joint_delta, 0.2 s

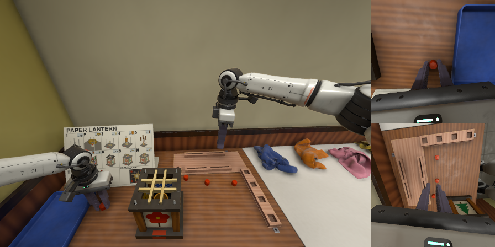R joints 106 42 -101 78 -78 92 -28, 540 -281 1027, 0 0 -100, -89 46 0, 18. L joints 95 29 -124 75 -76 61 38, 541 217 817, 0 0 -100, 7 100 0, 26. Torso joints 381. Base. Camera 157 -24 1375, 83 -23 -50, -27 -96 0

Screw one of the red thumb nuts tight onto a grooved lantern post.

L500500500500500500500496 B500500500
